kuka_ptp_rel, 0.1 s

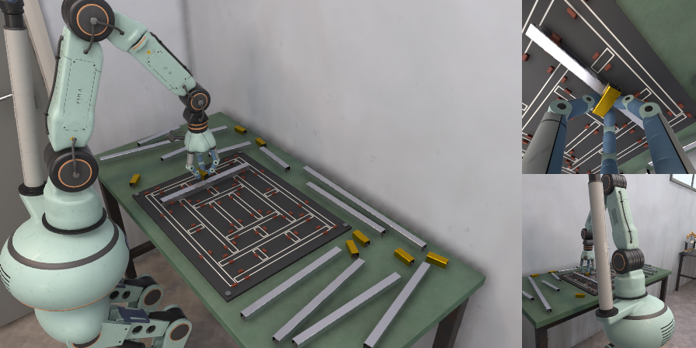R joints 7 4 130 3 35 -22, 322 -40 60, 0 1 -100, 97 23 0, 19, tips 0 -23 148, 12 8 147, -12 8 147. Torso joints 180. Base. Camera -239 -1112 844, 49 67 -56, 79 -61 -3

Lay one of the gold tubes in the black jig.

PTP_REL {A1 1.52, A2 0.85, A3 -0.86, A4 0.37, A5 0.12, A6 1.48}
GRIP(3.8)
